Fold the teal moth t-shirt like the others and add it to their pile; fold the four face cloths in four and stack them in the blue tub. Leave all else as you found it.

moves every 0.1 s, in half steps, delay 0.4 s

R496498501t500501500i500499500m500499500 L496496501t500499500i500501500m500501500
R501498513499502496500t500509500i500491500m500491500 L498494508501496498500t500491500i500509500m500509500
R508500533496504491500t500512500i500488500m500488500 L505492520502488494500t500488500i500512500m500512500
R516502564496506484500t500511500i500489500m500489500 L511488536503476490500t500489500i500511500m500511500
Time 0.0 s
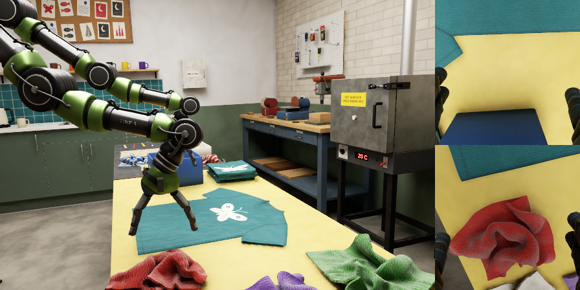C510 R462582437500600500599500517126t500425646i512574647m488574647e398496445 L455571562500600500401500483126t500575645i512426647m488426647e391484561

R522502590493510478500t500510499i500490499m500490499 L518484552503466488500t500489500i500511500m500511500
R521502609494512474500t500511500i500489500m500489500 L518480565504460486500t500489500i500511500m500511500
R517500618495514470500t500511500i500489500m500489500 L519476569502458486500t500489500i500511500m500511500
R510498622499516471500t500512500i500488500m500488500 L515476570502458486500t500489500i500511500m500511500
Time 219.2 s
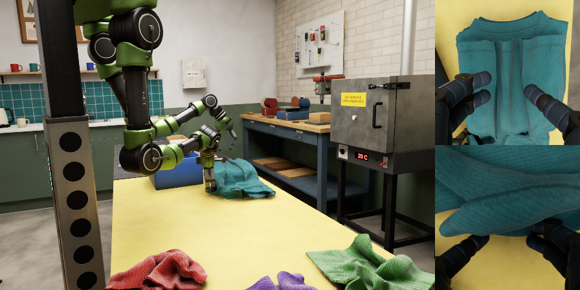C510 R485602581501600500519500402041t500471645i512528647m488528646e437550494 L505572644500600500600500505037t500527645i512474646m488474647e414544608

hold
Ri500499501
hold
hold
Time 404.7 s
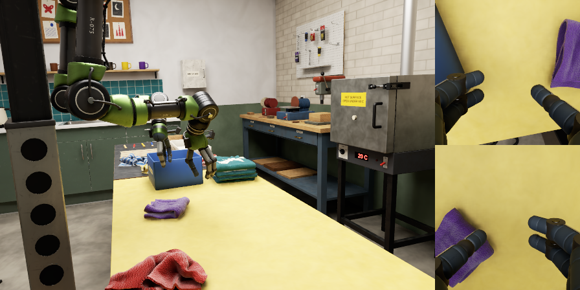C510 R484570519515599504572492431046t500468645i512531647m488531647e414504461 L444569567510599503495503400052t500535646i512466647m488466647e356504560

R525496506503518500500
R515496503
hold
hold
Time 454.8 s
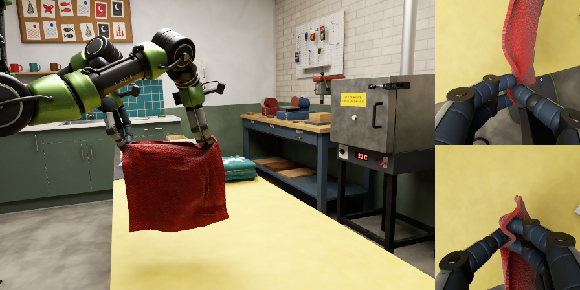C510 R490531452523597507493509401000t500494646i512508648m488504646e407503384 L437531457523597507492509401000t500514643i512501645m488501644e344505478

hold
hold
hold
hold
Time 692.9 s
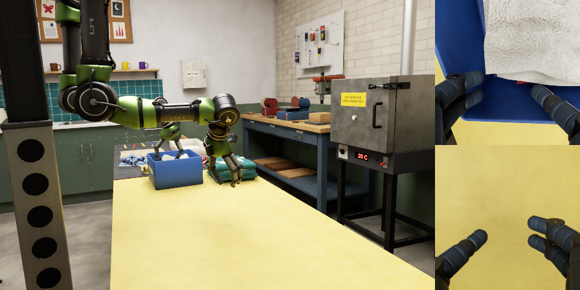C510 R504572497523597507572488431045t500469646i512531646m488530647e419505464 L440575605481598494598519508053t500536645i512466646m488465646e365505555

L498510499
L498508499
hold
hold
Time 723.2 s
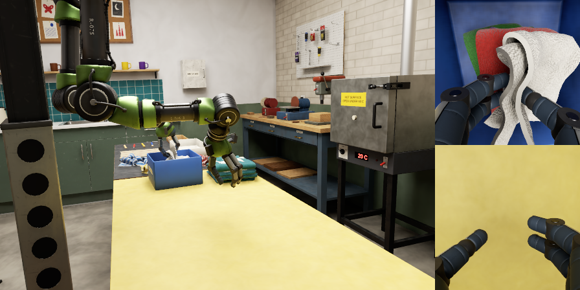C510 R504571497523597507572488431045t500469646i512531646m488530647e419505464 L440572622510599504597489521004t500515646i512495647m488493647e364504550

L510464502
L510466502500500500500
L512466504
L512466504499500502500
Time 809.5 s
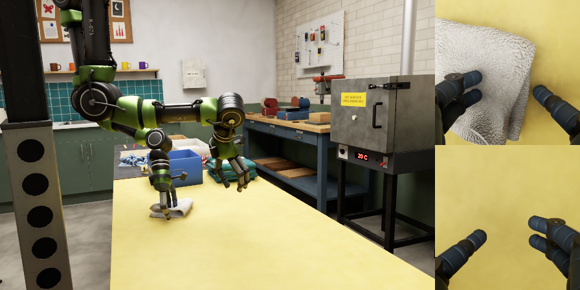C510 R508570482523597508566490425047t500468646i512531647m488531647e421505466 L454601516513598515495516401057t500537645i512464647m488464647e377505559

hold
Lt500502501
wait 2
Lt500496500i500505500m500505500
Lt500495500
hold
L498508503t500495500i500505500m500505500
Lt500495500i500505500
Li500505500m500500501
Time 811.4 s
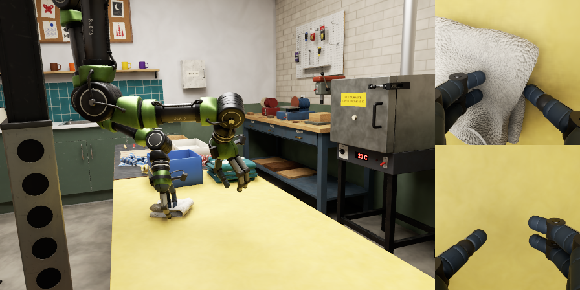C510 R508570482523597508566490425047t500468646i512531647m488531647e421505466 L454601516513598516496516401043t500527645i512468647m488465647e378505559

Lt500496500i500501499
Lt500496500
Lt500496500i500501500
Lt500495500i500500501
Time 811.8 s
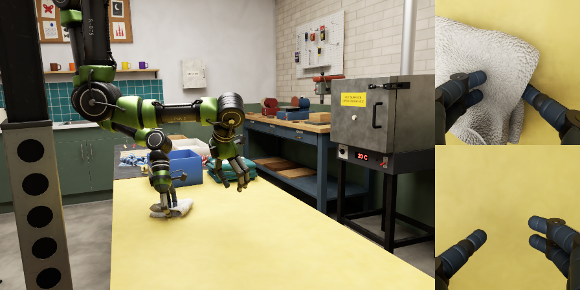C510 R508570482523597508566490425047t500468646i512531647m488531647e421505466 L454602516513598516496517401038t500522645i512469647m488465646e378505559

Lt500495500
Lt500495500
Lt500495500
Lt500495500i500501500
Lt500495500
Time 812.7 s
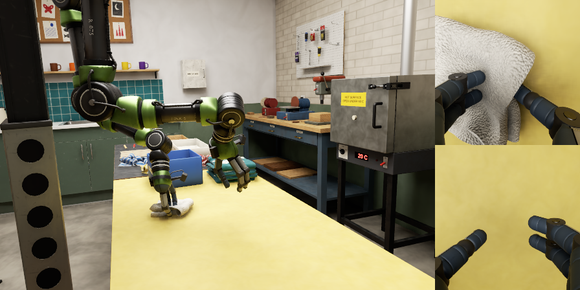C510 R508570482523597508566490425047t500468646i512531647m488531647e421505466 L454602516513598516496516401029t500511646i512467647m488464646e378505559

Lt500495497i500505499m500504500
Lt500486492i500514497m500513499
Lt500478485i500522494m500521496
Lt500478486i500523494m500522496
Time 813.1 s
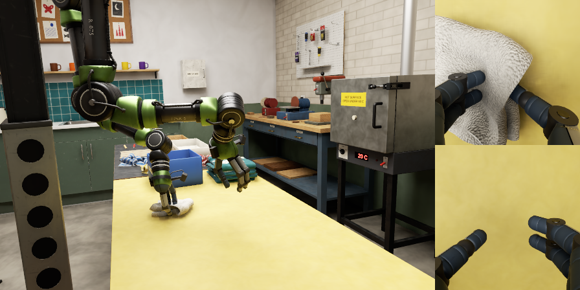C510 R508570482523597508566490425047t500468646i512531647m488531647e421505466 L454602516513598516496516401023t500506646i512467647m488464646e378505559

Lt500483489
Lm500518496
L497504501
Lm500518496
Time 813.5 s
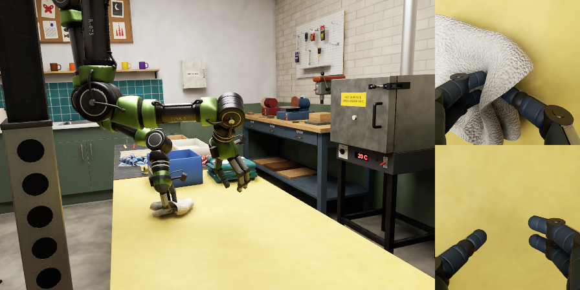C510 R508570482523597508566490425047t500468646i512531647m488531647e421505466 L454602516513598516496517401011t500497642i512471646m488468646e378505559

L496504502
hold
L496504502
hold
L496504502
L498504503
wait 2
L498504503
L497504505
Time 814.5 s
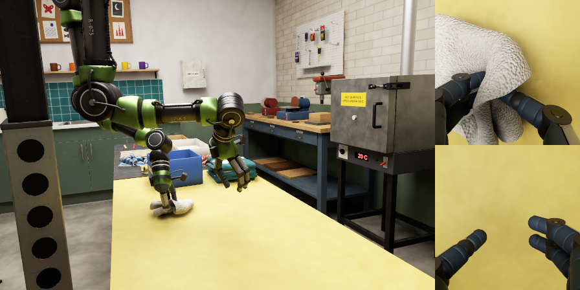C510 R508570482523597508566490425047t500468646i512531647m488531647e421505466 L454602517513598516496516401008t500497641i512472646m488471645e378505559

hold
Lm500517496
Lt500483489
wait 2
Li500520494
hold
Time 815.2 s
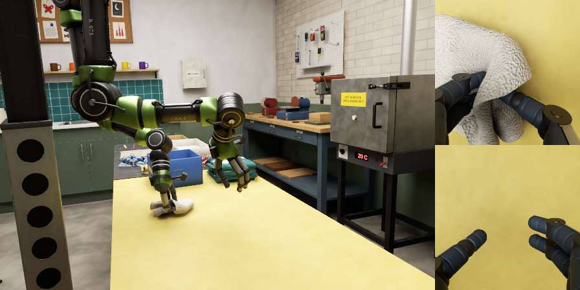C510 R508570482523597508566490425047t500468646i512531647m488531647e421505466 L454601517513598515496516401008t500497641i512472646m488471645e377505559

hold
L498502503
L498500503
L496498502
L496498502
L496496502
L496496502
L497494501
L497494501
L499492502
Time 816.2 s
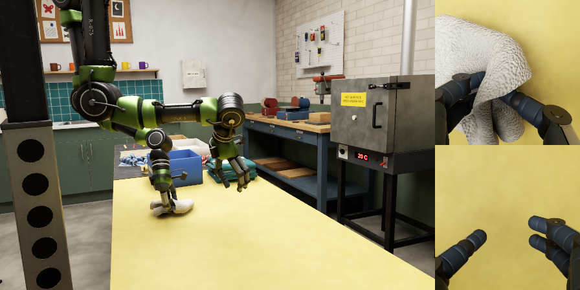C510 R508570482523597508566490425047t500468646i512531647m488531647e421505466 L454601517513598515496516401008t500497641i512472646m488472645e377505559

L498490503
L498486506497500501500
L497482508494500501500
L499480509493500500500
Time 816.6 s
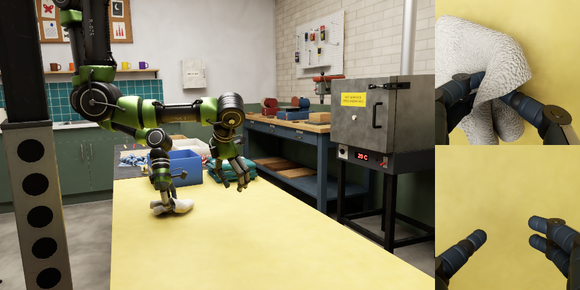C510 R508570482523597508566490425047t500468646i512531647m488531647e421505466 L454600518513598515496516401008t500497641i512472646m488471646e376505560

L499478509
L499478509494500501500
L499478509494500501500
L499480509
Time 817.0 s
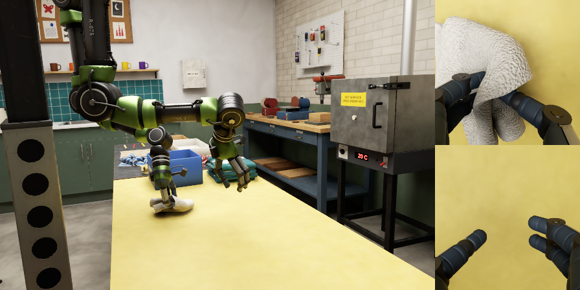C510 R508570482523597508566490425047t500468646i512531647m488531647e421505466 L454598519513598513496514401008t500497641i512472646m488472646e375505560

L500484507496500499500
L498486506
L499490504497500501500
L498494503
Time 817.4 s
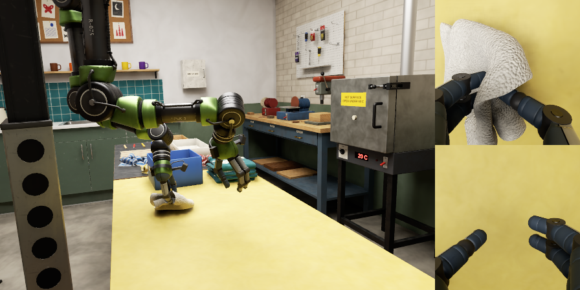C510 R508570482523597508566490425047t500468646i512531647m488531647e421505466 L454594520512599510495511401008t500497641i512472646m488472646e373505561

hold
hold
hold
L498492506498498499500
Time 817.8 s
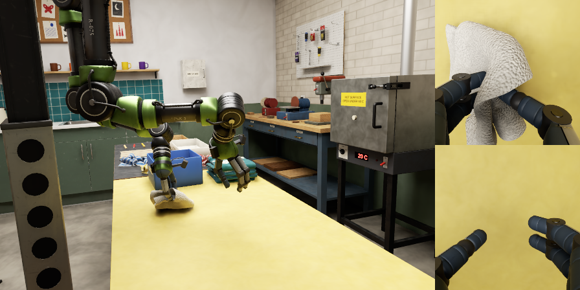C510 R508570482523597508566490425047t500468646i512531647m488531647e421505466 L454592521512599508495509400008t500497642i512472646m488472646e372505562

L499484512
L499476519496496499500
L500470524
L502466528496494499500
L502462528496494499500m500517496
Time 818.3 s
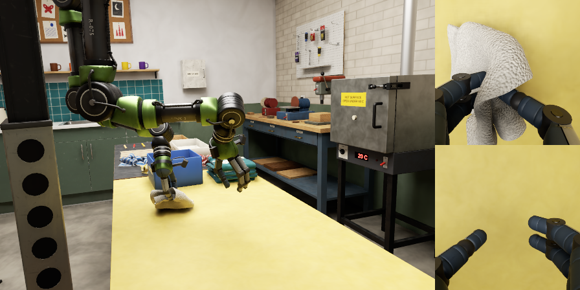C510 R508570482523597508566490425047t500468646i512531647m488531647e421505466 L454591522512599508496508400008t500497642i512472646m488472646e371505562

L502462528496494499500
L501462530497494501500
L502464528497494501500
L502464528499492502500t500482488i500520494
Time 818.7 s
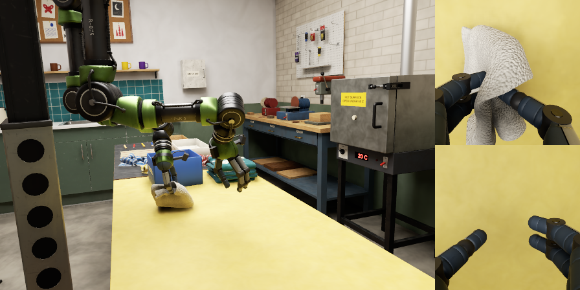C510 R508570482523597508566490425047t500468646i512531647m488531647e421505466 L454586526512599505499505400008t500497642i512472646m488472646e368505563

L502464528500492500500
L502462528500492500500
L502466526500492500500
L501468523500492500500
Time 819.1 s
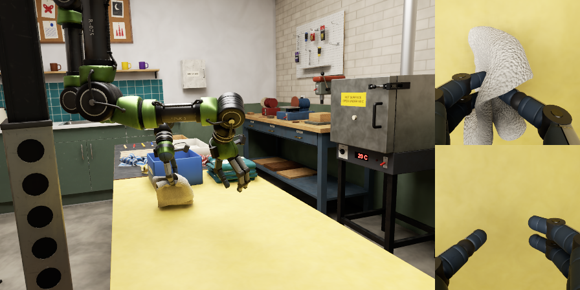C510 R508570482523597508566490425047t500468646i512531647m488531647e421505466 L455580531512599504502504400008t500497642i512472646m488472646e366505563

L502476518
L501482513500496500500m500517495
L500490507
L499494504500498500500
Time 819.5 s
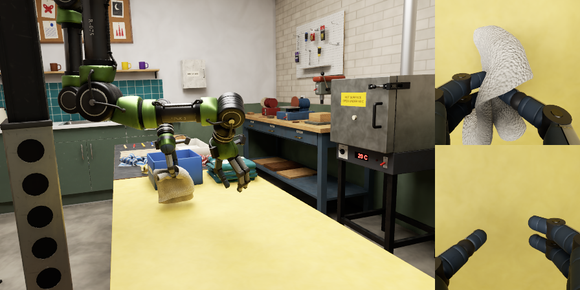C510 R508570482523597508566490425047t500468646i512531647m488531647e421505466 L456574536511599504507503400008t500497642i512472646m488472646e363505563

hold
hold
hold
hold
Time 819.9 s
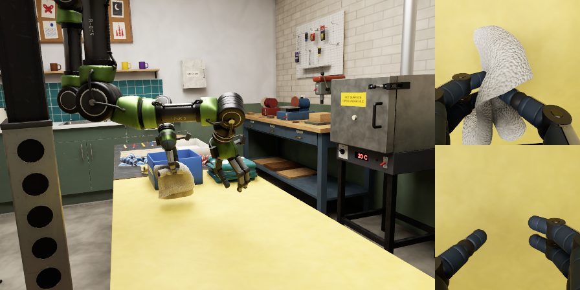C510 R508570482523597508566490425047t500468646i512531647m488531647e421505466 L456571537511599504508503400008t500497642i512472646m488472646e363505562

L498498499
R498494499 L498494499
R498490499e500492500 L498490499e497490501
hold
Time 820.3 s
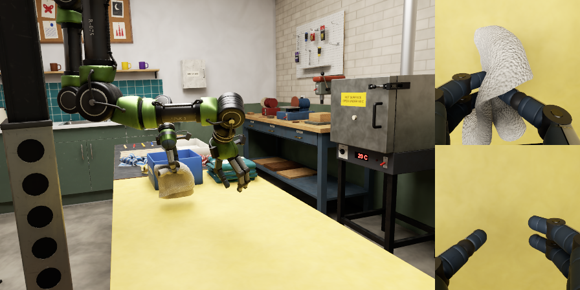C510 R508570482523597508566490425047t500468646i512531647m488531647e421505466 L456571538511599504509503400008t500497642i512472646m488472646e363505562

hold
hold
hold
hold
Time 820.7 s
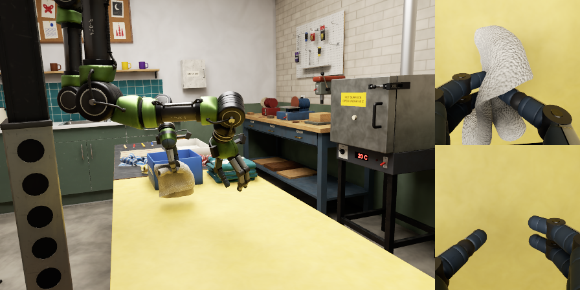C510 R508570482523597508566490425047t500468646i512531647m488531647e421505466 L456570537511599504509503400008t500497642i512472646m488472646e363505562

hold
hold
R497498501 L498490510499496497500
L498478520499494497500
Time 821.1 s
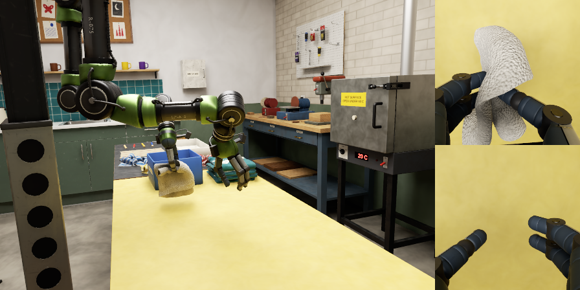C510 R508569482523597508566490425047t500468646i512531647m488531647e421504466 L456570537511599504509503400008t500497642i512472646m488472646e363504562

L498464535498490496500
L498456545498488496500
L498450552498486496500
L500448556499484494500
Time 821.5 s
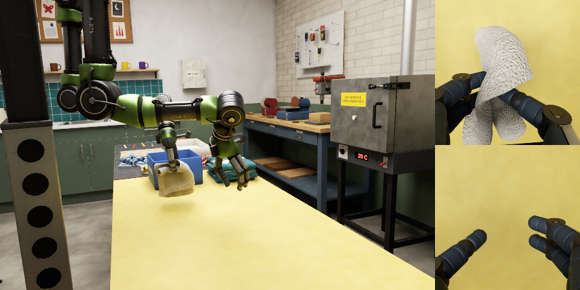C510 R508569482523597508566490425047t500468646i512531647m488531647e421504466 L456569538512599504509503400008t500497642i512472646m488472646e363504562

L500448556501484496500
L499448558501484496500
L499450558501486496500
L497454561499484494500
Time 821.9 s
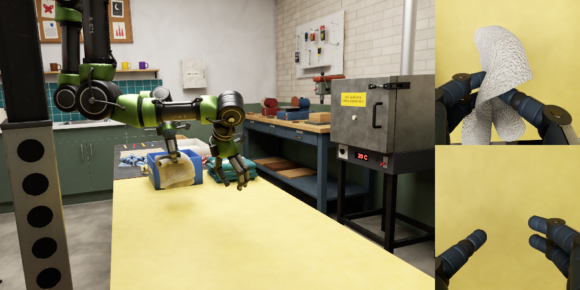C510 R508569482523597508566490425047t500468646i512531647m488531647e421504466 L457561547514599504517501401008t500497642i512472646m488472646e359503561

L496458563501484496500
L493462566501482496500
L495466567501482496500
L494468569501482496500
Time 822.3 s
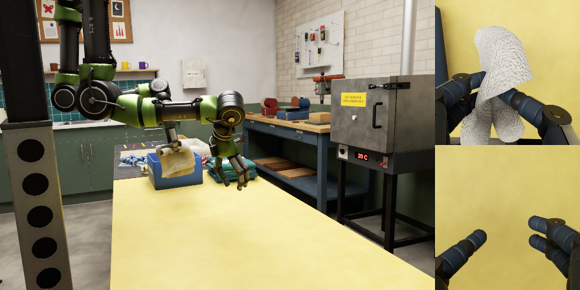C510 R508569482523597508566490425047t500468646i512531647m488531647e421504466 L457553557517598505526500403008t500497642i512472646m488472646e358503559

L494470569502482497500
L491470569502482497500
L491474569502482497500
L488478570501484496500
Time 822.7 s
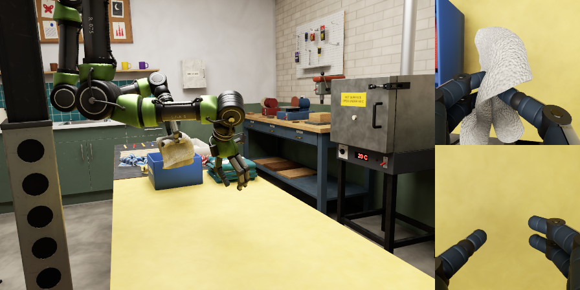C510 R508569482523597508566490425047t500468646i512531647m488531647e421504466 L456547567519598506534499406008t500497642i512472646m488472646e357503557

L487484571502484497500
L485488575502486497500
L483492573504488498500
L483494573504488498500
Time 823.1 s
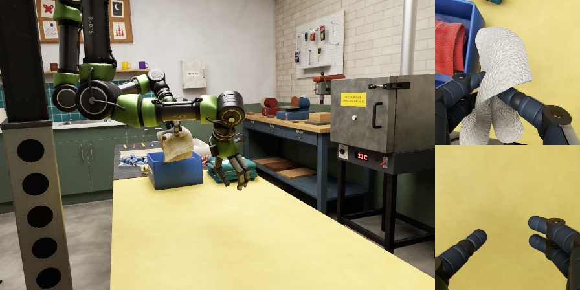C510 R508569482523597508566490425047t500468646i512531647m488531647e421504466 L455542580520598509544499410008t500497642i512472646m488472646e359503555

L482496572504490498500
L482496572504490498500
L480498574503490499500
L480498574503490499500
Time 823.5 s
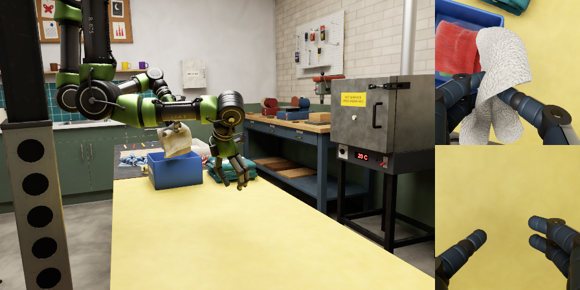C510 R508569482523597508566490425047t500468646i512531647m488531647e421504466 L453541592521597511550499413008t500497641i512472646m488472646e362503554

L480498574501488498500
L482496572502488497500
L480498571504488498500
L480498571504490498500i500521494
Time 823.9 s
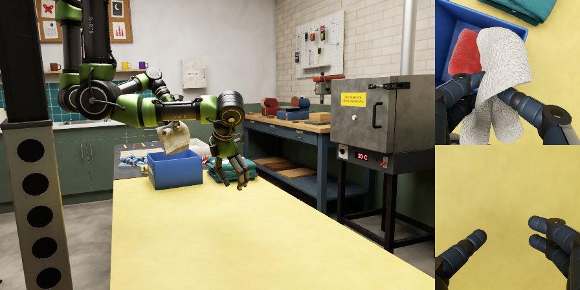C510 R508569482523597508566490425047t500468646i512531647m488531647e421504466 L450541604522597513554500416007t500497641i512472646m488472646e365504554

L479498573504492501500
L479498573504494501500
L479498573506496502500
L478502570506498502500
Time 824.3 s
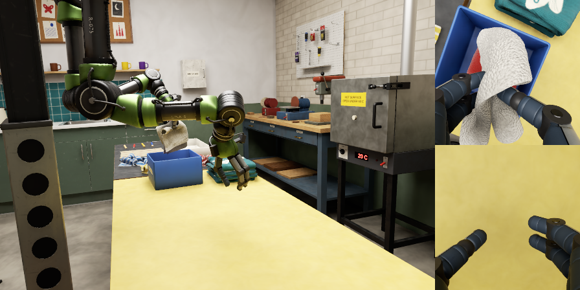C510 R508569482523597508566490425047t500468646i512531647m488531647e421504466 L448540617522596516559500420007t500497641i512472646m488472646e370504557

L475502571508500503500
L475502571508500503500
L475500571508500503500
L477500572508500503500t500483489
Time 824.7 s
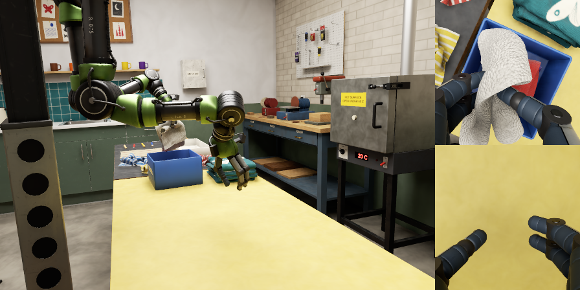C510 R508569482523597508566490425047t500468646i512531647m488531647e421504466 L444540630521596519562502421007t500496641i512472646m488472646e374504562

L475502571508500503500
L477504569509500504500
L480510561508502506500
L482518551507504507500
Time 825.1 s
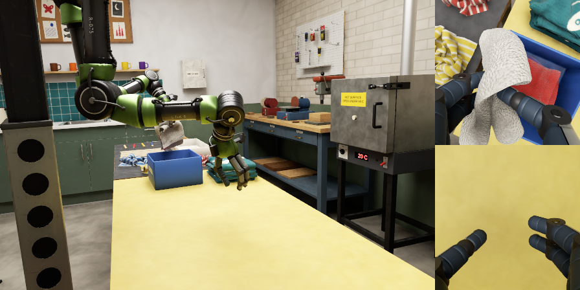C510 R508569482523597508566490425047t500468646i512531647m488531647e421504466 L440541642520595523561506421007t500496641i512472646m488472646e377504568

L487520537505506506500
L490520525504506505500
hold
hold
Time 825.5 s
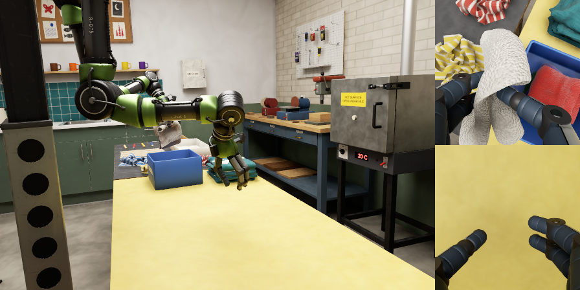C510 R508569482523597508566490425047t500468646i512531647m488531647e421504466 L437542654518595527560511421007t500496641i512472646m488472646e380503575

L498500499502500501500
hold
hold
hold
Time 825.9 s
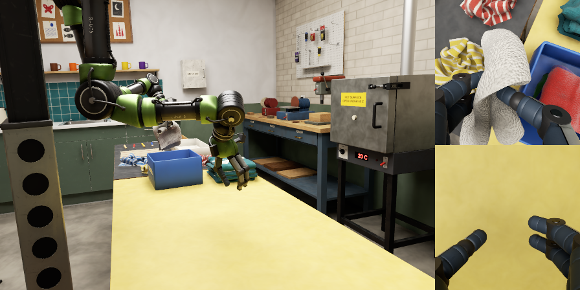C510 R508569483523597508566490425047t500468646i512531647m488531647e421504466 L435545658517595528557514419007t500496641i512472647m488472646e381502579

hold
hold
L498498496
hold
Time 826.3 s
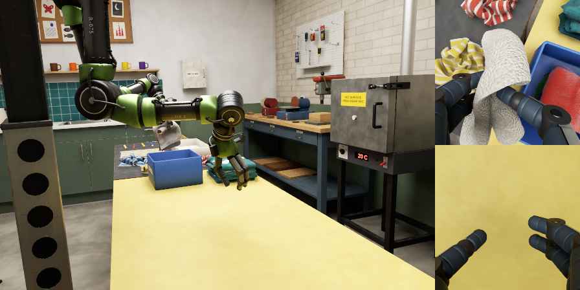C510 R508569482523597508566490425047t500468646i512531647m488531647e421504466 L435545658516595528557514419007t500496641i512472647m488472646e381502579

hold
hold
L499506497
L499514497501502503500
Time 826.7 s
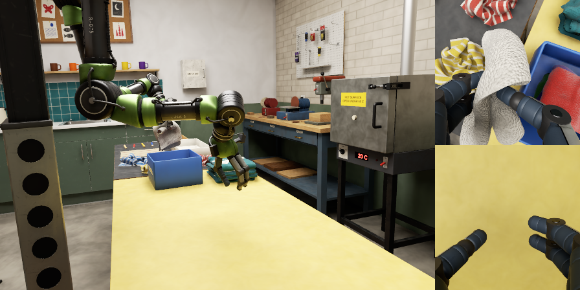C510 R508569482523597508566490425047t500468646i512531647m488531647e421504466 L435545658516595528557514419007t500496641i512472647m488472646e381502578

L501524496499504504500
L501530496499506504500
L500534493501506506500
L500536490501506506500
L503530482500508507500
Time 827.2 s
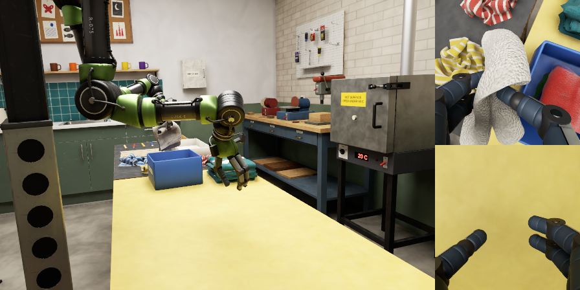C510 R508569482523597508566490425047t500468646i512531647m488531647e421504466 L435547658516595528557515419007t500496641i512472647m488472646e381502578

L505524475498508506500
L508516467498508506500
L511512464499508504500
L512510462499508504500
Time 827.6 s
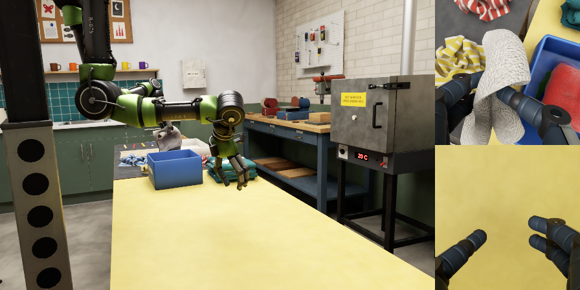C510 R508569482523597508566490425047t500468646i512531647m488531647e421504466 L436553657514595528553516417007t500496641i512472647m488472646e381502578

L511508464499508504500
L511510464499508504500
L509510462499508504500
L508514464499508504500
